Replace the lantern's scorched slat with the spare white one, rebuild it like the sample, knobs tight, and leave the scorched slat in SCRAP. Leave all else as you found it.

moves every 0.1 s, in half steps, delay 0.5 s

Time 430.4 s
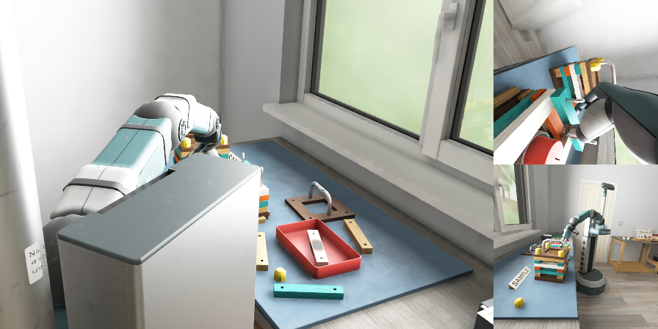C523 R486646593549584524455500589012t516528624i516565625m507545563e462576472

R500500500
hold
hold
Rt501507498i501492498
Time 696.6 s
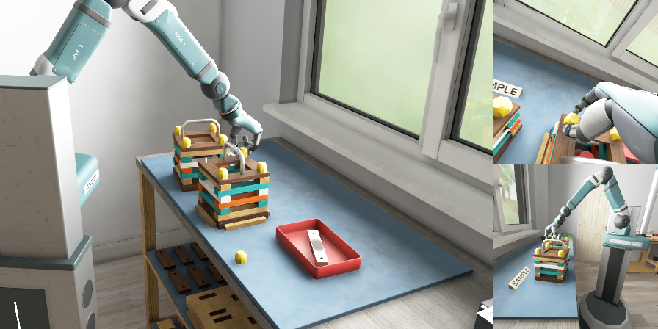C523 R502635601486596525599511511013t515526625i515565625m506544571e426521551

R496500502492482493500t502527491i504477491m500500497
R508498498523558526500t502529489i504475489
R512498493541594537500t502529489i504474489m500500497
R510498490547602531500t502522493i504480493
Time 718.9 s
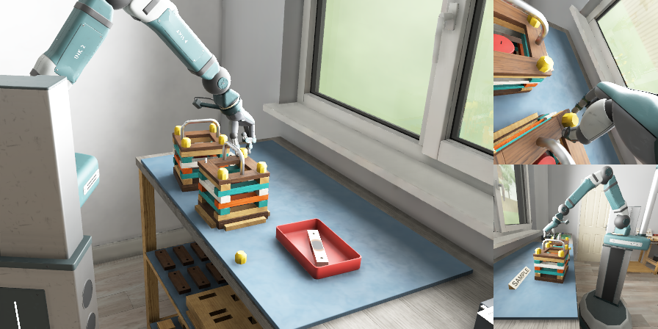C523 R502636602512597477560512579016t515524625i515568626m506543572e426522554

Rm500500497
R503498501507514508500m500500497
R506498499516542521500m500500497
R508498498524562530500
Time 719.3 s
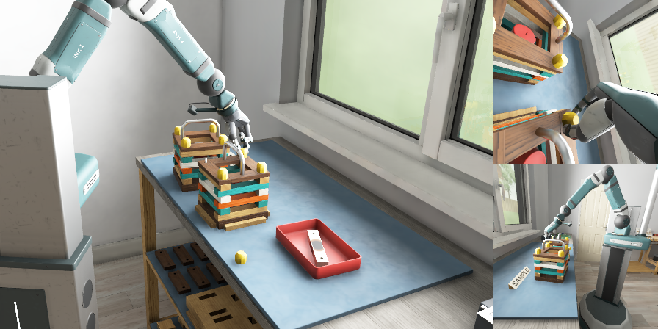C523 R501636601523594474548512587011t516528624i515565624m506544571e425521554

R510496497528568530500m500500497
R509498495530568525500
R506498494531566519500
R504498495526552513500t504513497i502490497
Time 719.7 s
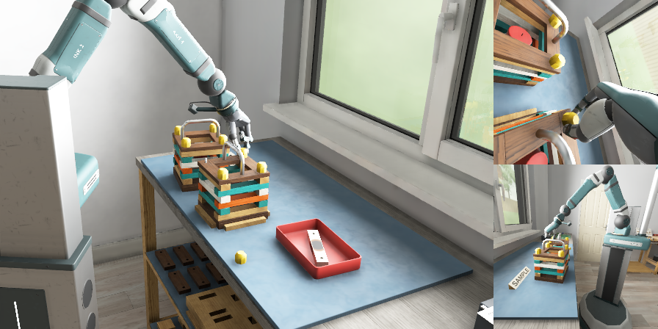C523 R501636601517595475555512583011t515528624i515565624m506544567e425521554

R503498496513528507500t501500500i500500501m500500501
R503498501496494497500t502498500i500502500
R498500505480458488500t502496500i500503500
R495500507470436482500t501498500
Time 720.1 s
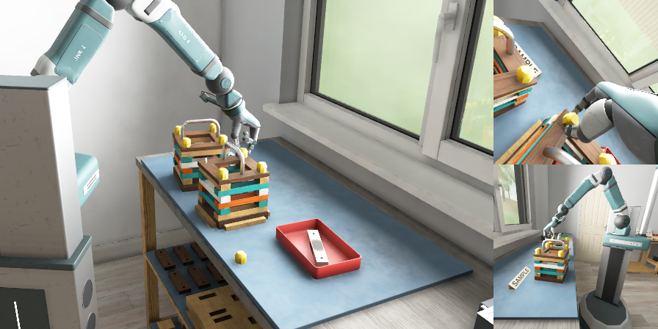C523 R502636601490599494586512550010t512528624i515564624m506544564e427522553

R495500507468430479500i500502500
R492500507472434474500t502502500i500494501m500500509
R491502505475438471500t503507499i500497500
R492502502482454476500t503516496i501489497m500500505
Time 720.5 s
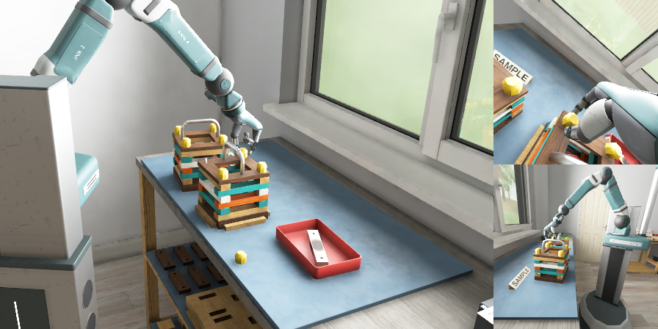C523 R502636601488599500589511543014t512525624i515566625m506544565e427522552

R496500500492478489500t503524493i503482493m500500497
Rt502524492i504480492m500500497
Rt502524492i504479492m500500497
R499500503500500500500t501524492i503479492m500500497
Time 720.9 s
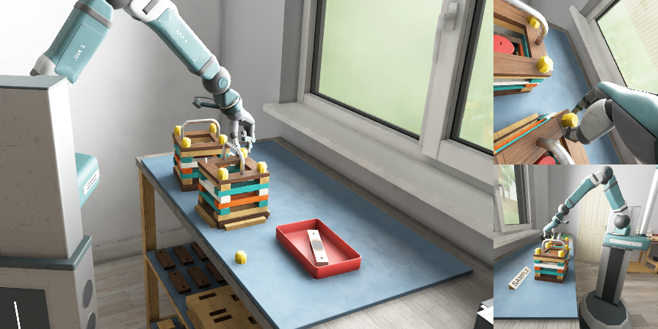C523 R502636602512597477560512579015t513525624i515566626m507543569e426522554

R501500502507514508500
R506498499516542521500m500500497
R510498497524560530500
R509498495527568529500m500500497
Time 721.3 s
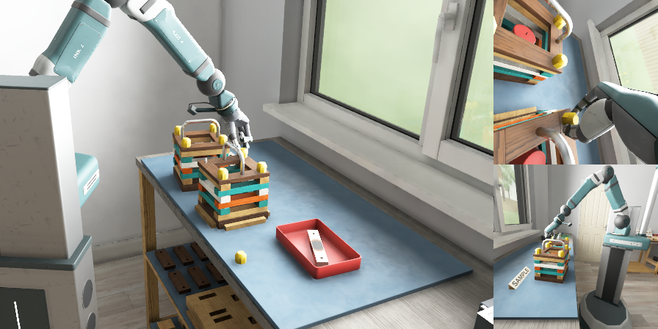C523 R501636601523594474548512587011t515528624i516564625m507543570e425521554

R508498493530568525500
R507498492531566519500
R505498493523550513500t503513497i502489497
R504500495512524505500t501500500i500500501m500500501
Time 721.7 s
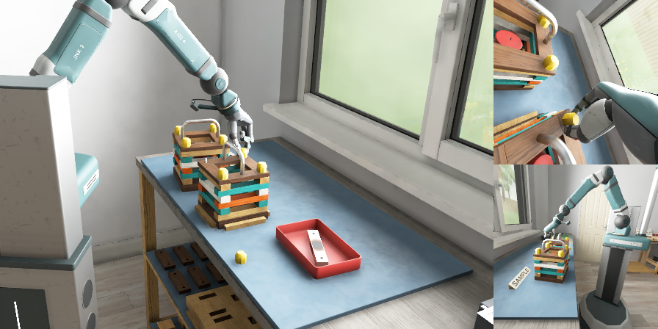C523 R501636602509597478563511577011t513528624i516564624m507544566e426522554

R502500499496492497500t501498500i500502500
R498500505480458488500t501497500i499503500
R495500507470436482500
R492500507467430477500
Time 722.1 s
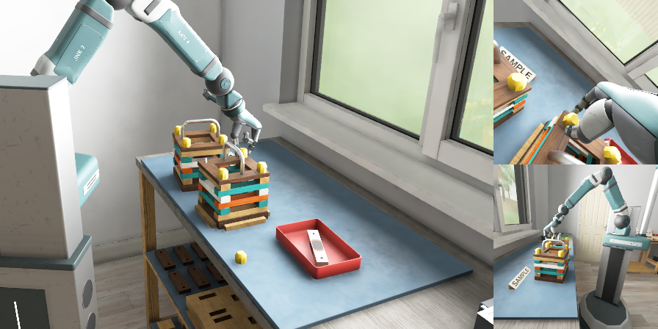C523 R502636601487599501590512541010t511528624i516564624m507543564e427522552

R492500507471432472500t503501500i500497500m499500509
R491502505475438471500
R492502502482454476500
R496500502492478489500t501505499
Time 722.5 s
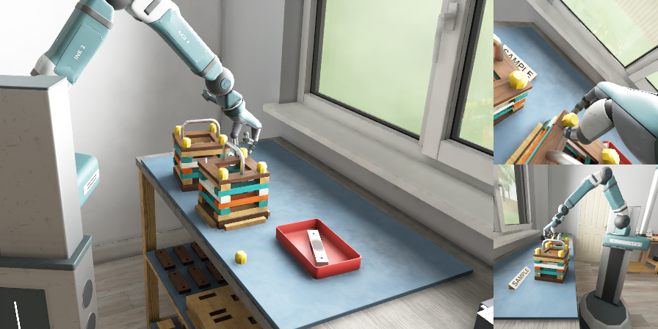C523 R502636601491599493584511553016t512524624i515566625m507543565e427522553

R498500501t501512497i501490497m500500498
Rt501518495i502484495m500500497
hold
Rt502517496i503484495m500500497
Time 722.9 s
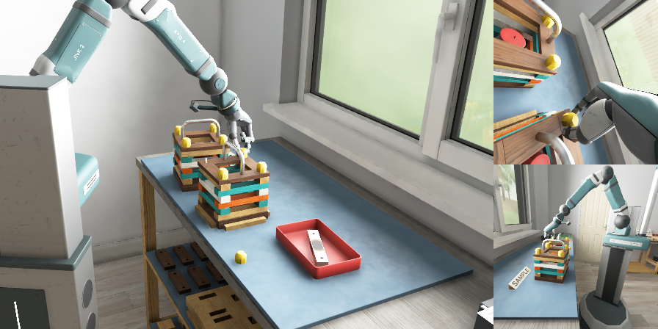C523 R502636602519595475553512584015t515524624i515566625m506543573e425521554

Rt502518496i503484495m500500497
R498498501t502518495i503483495m500500497
Rt503521494i503481494m500500497
Rt503522493i503479493m500500497
Rt503524492i503478492m500500497
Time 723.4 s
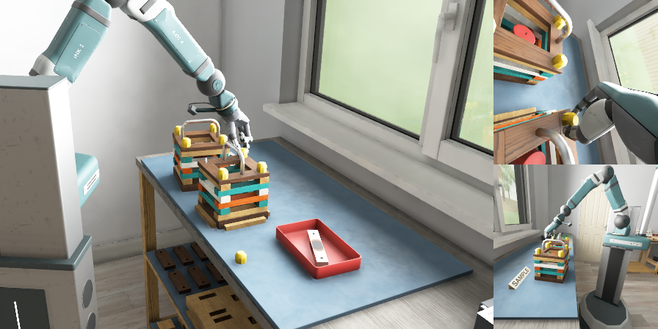C523 R501636602523594474548512587012t515527624i515564625m506543571e425521554

Rm500500497
R500498500501504502500i503479492m500501498
R504498500510526515500
R508498498520552528500
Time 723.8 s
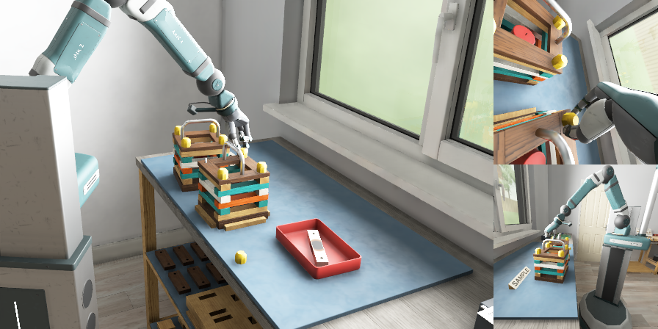C523 R501636602523594474549512587012t515527624i516564625m506543567e425521554

R509498495526566531500
R510498492529570528500
R507498492530568522500t507524492m500501499
R505498493527560517500t505518495i502484495
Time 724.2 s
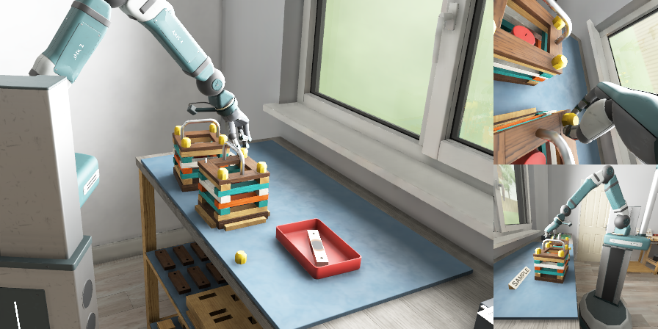C523 R501636602523594474549512586012t514527624i516564625m506544564e425521554

R503498494519538510500t502506499i500494499m501500500
R503500496505512502500t500499500i500501500m500499501
R500500500487474493500t500497500i500503500
R497500504472444486500t500497500i500503500
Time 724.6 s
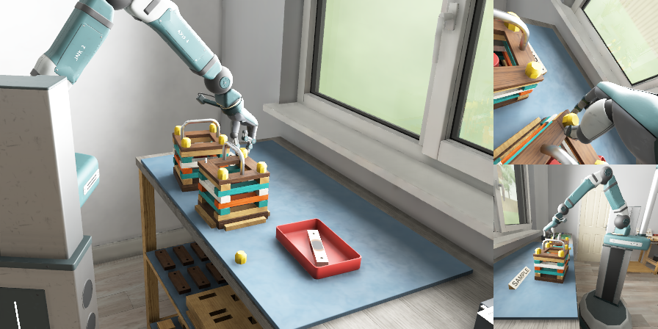C523 R502636602494599488579512560012t512527624i516564625m506544563e427522553

R495500507468432479500
R492500507470430475500t503506500i499496500m500499511
R491500505473434471500
R491502505477444471500t503506500i500495500
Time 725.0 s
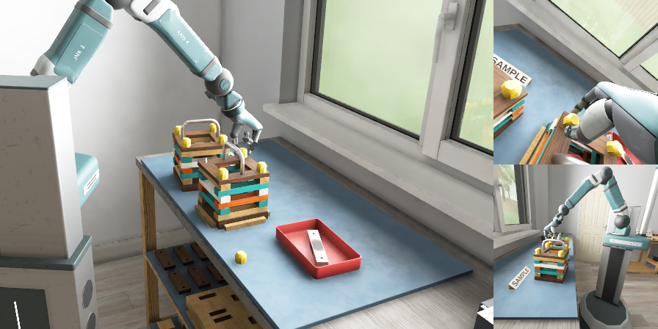C523 R502635602486599504592512537014t512526624i516565625m507545563e427522552

R495500503488466482500i501495499
Rt501514496i502487496m500501498
Rt501523493i504478492m500500497
R501500502500500500500t501526491i504476490m500500497
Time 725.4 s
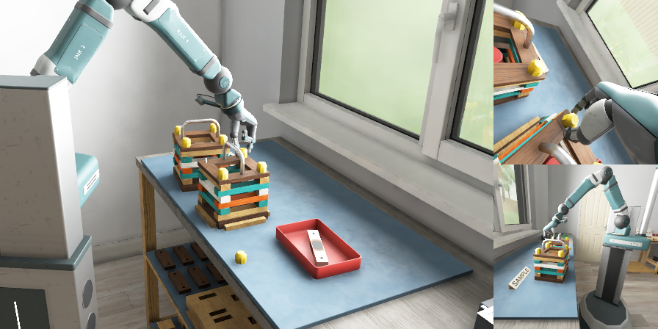C523 R502635602504598480568512572016t512525624i516567625m506543566e426522553

R499500503t501526491i504475490m500500497
R499500503502504504500t500526491m500500497
R503498501510528515500i503476491m500500497
R506498499520552528500m500500497
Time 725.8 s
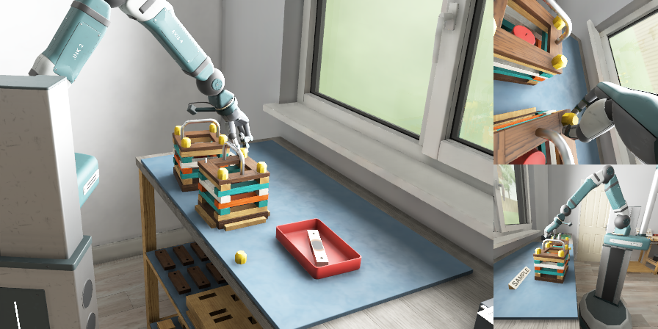C523 R501635602524594474548512587012t515527625i515565626m506543574e424521553

R508498498525564529500
R509498495528568526500t504526491m500500497
R507498492530566522500
R506498490527560517500t508520495i503483494
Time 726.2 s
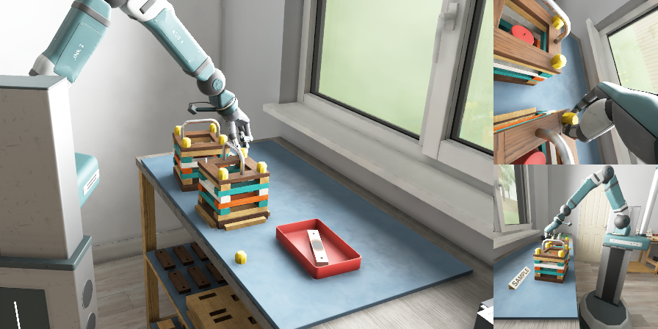C523 R501636602521595475552512585011t515528625i517564625m506543569e425521554

R504498491519538510500t505506499i501494498m500500501
R502498495505512502500t503498501i500501500
R500500500487474493500t503496500i499503500
R497500504472444486500t503494500i500504500m500500501
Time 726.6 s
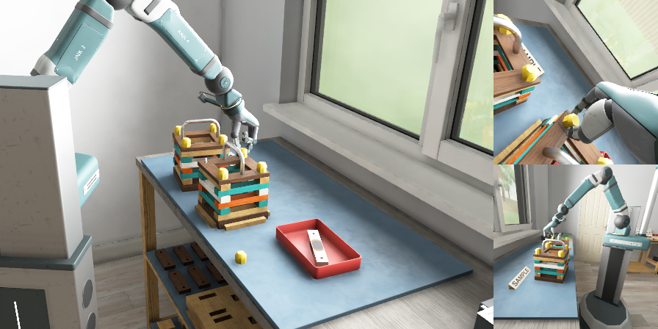C523 R502636602492599491583512555010t507528624i515562625m506544566e427522553

R496500505468432479500t506496500i500505500m500499503
R493500504470430475500t508506500i500496500m500500508
R491500505473434471500t506506500i500496500
R491502505477444471500t503511500
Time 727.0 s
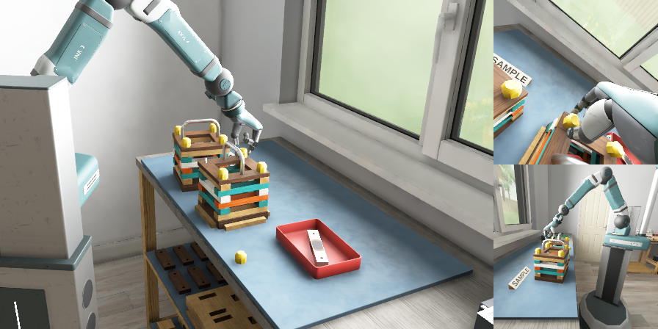C523 R502635602486599503591512539012t506527624i516564625m506544566e427522552

R495500503488466482500t501503500i500496499
Rt501513497i502487496m500500498
Rt501517495i503482494m500500497
Rt500511497i502489497m500500497
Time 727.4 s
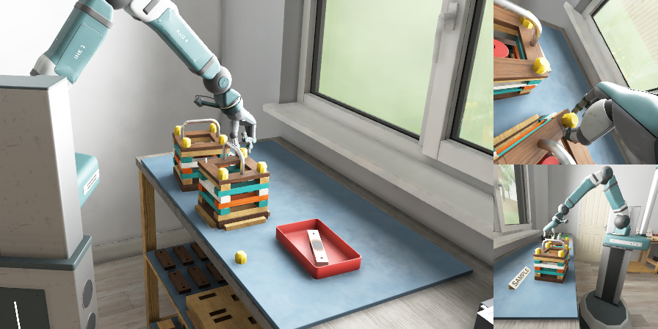C523 R502635602508597478564512576014t514525624i515566625m507543571e426522553

R498500501502504504500t500513496i502487496m500500497
R503500501510528515500t500515495i502485495m500500497
R506498499520552528500t501518494i503482494m500500497
R507498496525566529500t502521493i503481493m500500497
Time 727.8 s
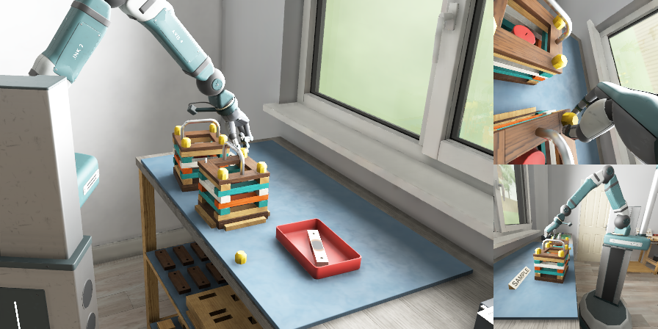C523 R501635602524594474548512587012t515527625i515565625m507543573e425521553

R506498494528568526500t504523492i503479492m500500497
R505498493529566520500t507524492i503479492m500500497
R504498491527560517500t507518495i502484494
R502498492519540510500t505506499i501495498m500500501
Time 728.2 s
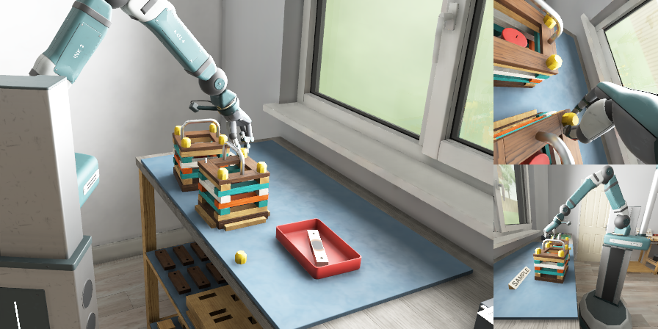C523 R501636602513596476559512580012t513527624i515564625m507544569e425521554

R502498495505512502500t503498501i499501500m500500502
R500498500487474493500t504495501i500503500
R497498504473444485500t503496500
R496500505468432479500
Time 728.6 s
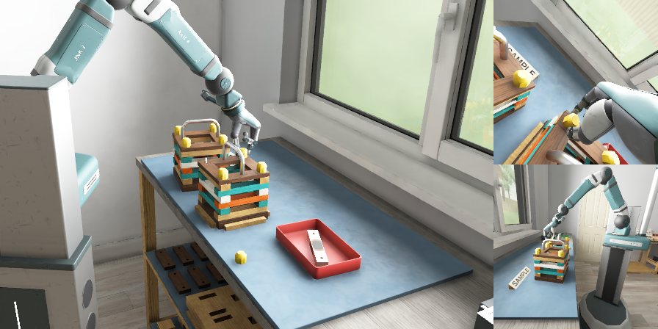C523 R502636602488599498588512546010t507528623i516563625m507544566e427522553

R494500506470430475500
R491500505473434471500
R491502505477444471500
R495500503488466482500t501500500i499501500m500500502
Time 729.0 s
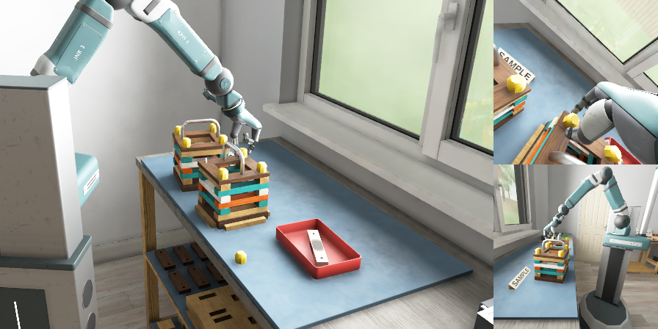C523 R502635602489599496587511548015t509525624i516566625m507544567e427522552

hold
hold
hold
R500482500
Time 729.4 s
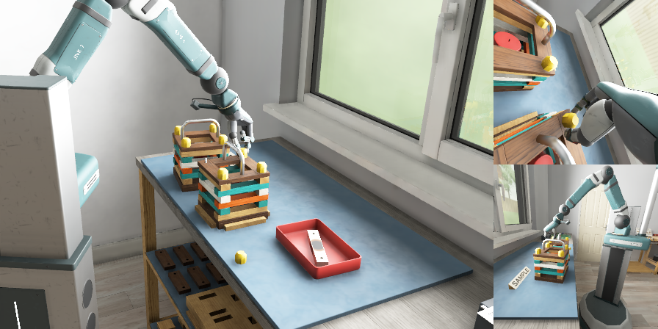C523 R501635602516596476556512582016t510524623i516567625m507544567e425521554

R501460497t501498500i501502500
R507446487500502500500t502498501i500502501m500500502
R517446473500506500500t503499501i500503501
R534472445500514500500m500500504
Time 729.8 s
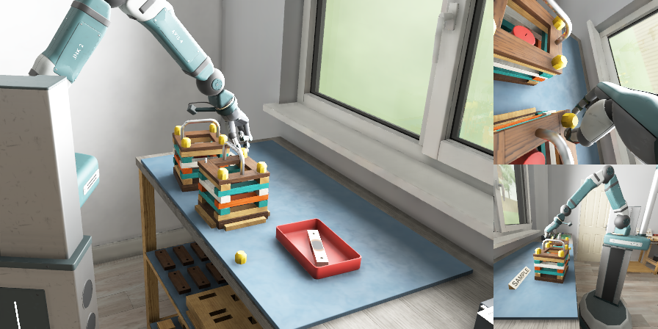C523 R501635602524594474548512587017t511524623i515568625m507544569e424521554

R545502423500518500500
R547516415500520500500t501500500
R542516418500520500500t501500500m499500501
R529512432498516501500
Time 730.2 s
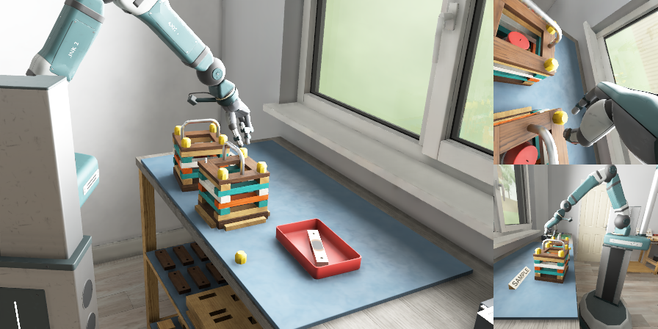C523 R502627600523594474549512586019t512522624i516570625m507544570e421518551

R520508450498510501500
R512504473m500500501
hold
hold
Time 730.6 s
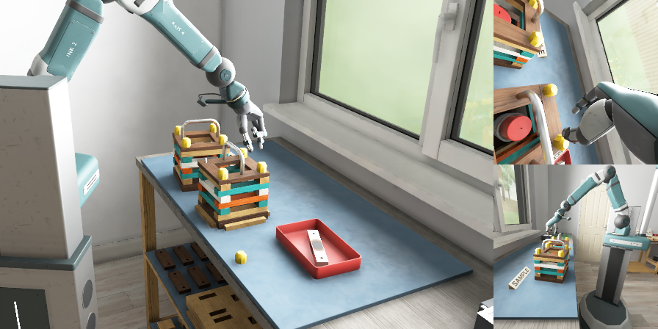C523 R511627585520594471561512579020t514522624i516571626m507544573e423518546

hold
hold
hold
R502500499
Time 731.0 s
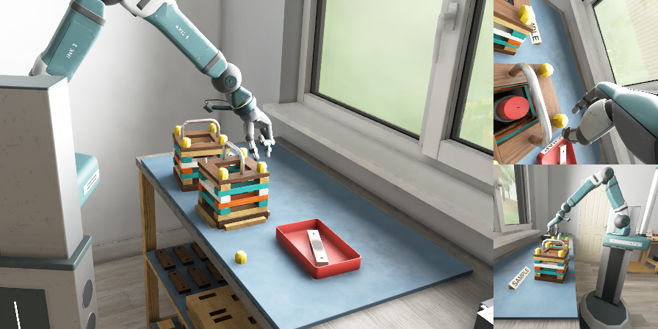C523 R514628576517594469565512575020t515522624i516571626m506543574e425519544

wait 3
R499514498t500501500i499499500
R499530498
R500536500
R498532501
R498518501
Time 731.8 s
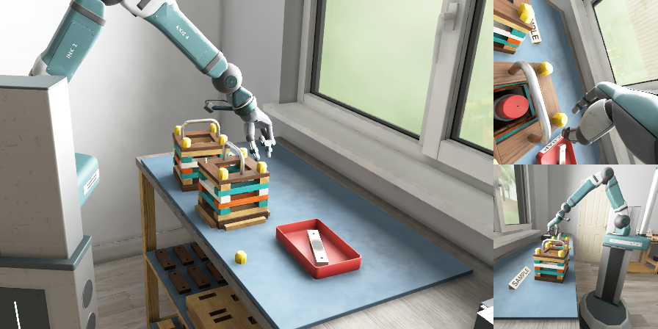C523 R515628576517594469565512575020t515522624i516571626m506543574e425519544

R500506500
hold
hold
Rt500505500i500493499
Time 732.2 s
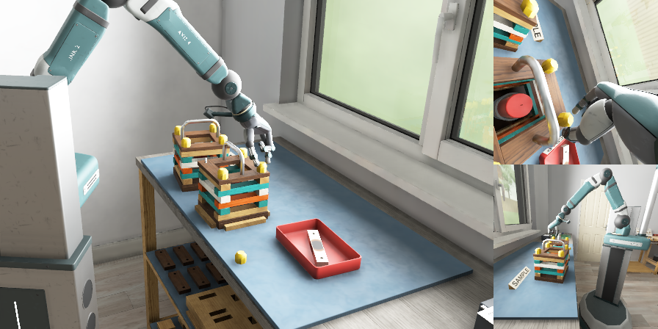C523 R515633576517594469565513575019t515523624i515571626m506543574e428520544

Rt500511500
Ri500494500
Rt501500500i501500500
Rt501508497i501491497m500500499
Rt502517494i503482494m500500497
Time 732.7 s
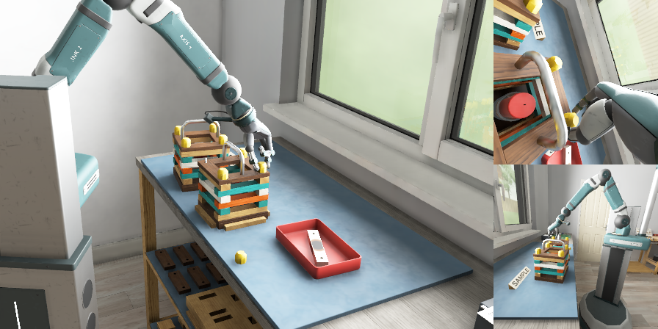C523 R515636576517594469565512575019t515523624i515571626m506543574e429521545

Rt503525491i504477491
Ri504478492m500500497
R501500502503506501500m500500497
R503498501516528512500t502524492m500500497
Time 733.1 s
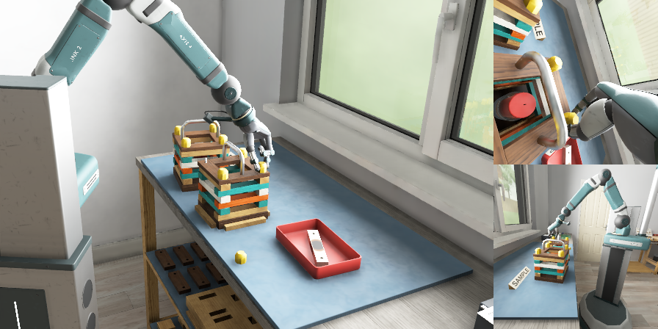C523 R514635576517594469565512575013t515527625i515566626m506543574e429521545

R506498499526552522500m500500497
R507498496531566524500
R505498493534570520500t507525491m500500497
R504498491534568516500
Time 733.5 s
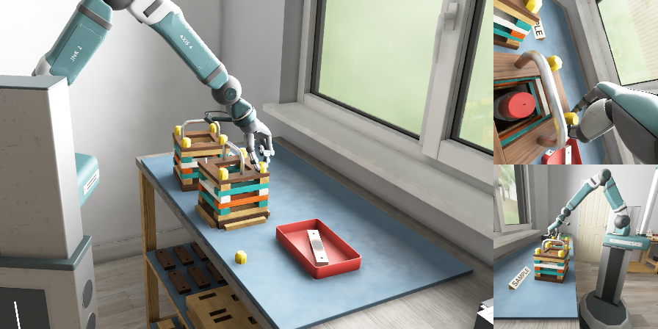C523 R515636576517594469565512575011t515528624i517564625m506543571e429521545

R504498491531560510500t508519495i501484495
R503498494519538506500t503506499i500494499m500500501
R503498496505510502500t501498500i500501500m500500502
R500500500486474496500t501496500i500503500
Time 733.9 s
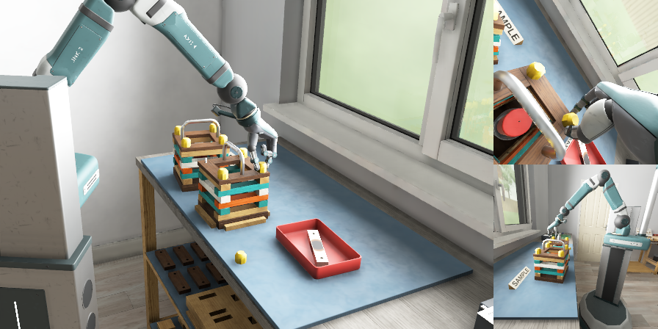C523 R515636576498598483585511552011t511528624i518563625m506544568e431522544

R497500504470444491500t501497500i500503500
R497500506465432487500
R495500507465432483500
R492502507468436479500t502499500i498501500m500500503
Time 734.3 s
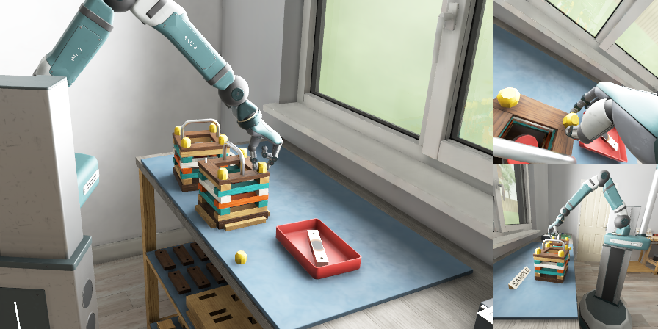C523 R515636576487599507598512516011t509528624i518563625m506544566e431522543

R491502505471442477500t504499500i498502500m500500505
R495500503482464485500i498502500m500500505
Rt503500500i499502500m500500502
R501500502m500500502
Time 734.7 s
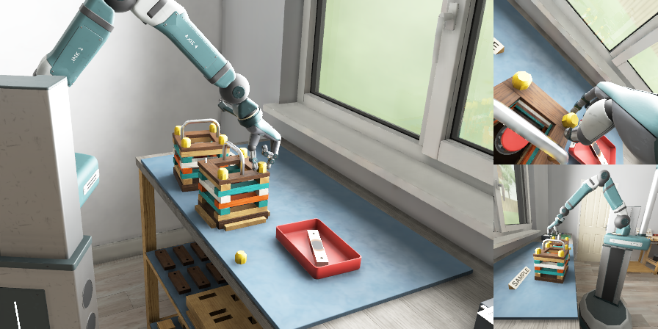C523 R515635576494599487588511545016t510524624i518567625m506544568e431522544

Ri499501500
hold
hold
Rt501511500i500490500
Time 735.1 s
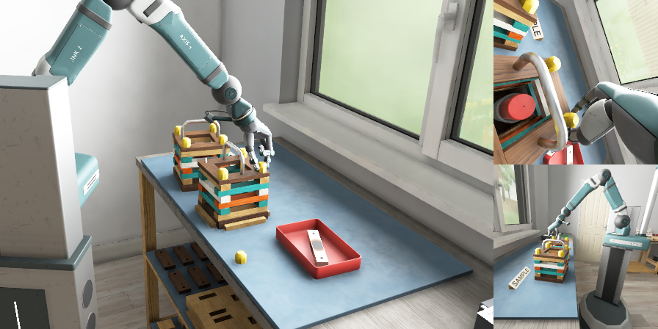C523 R514636576517594470566512574018t513523624i516568625m506543572e429521545

Rt501505499i500495499
Rt501499500i500496500
Rt501505499i501494499
Rt501515497i502485496m500500498
Rt502525493i504478492m500500497
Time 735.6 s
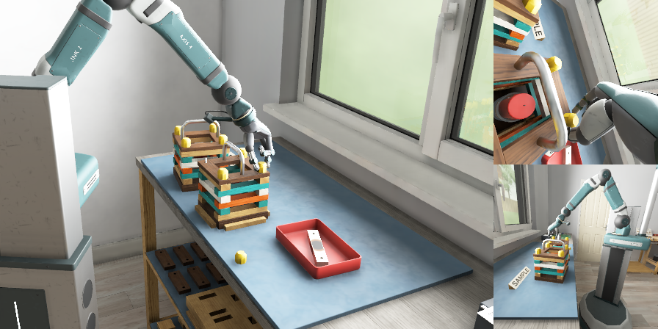C523 R515636576517594470566512574018t514523624i515570625m506543574e429521545

Rt502526492i504476491m500500497
Rm500500497
R500500500507514505500m500500497
R504498498521540518500m500500497
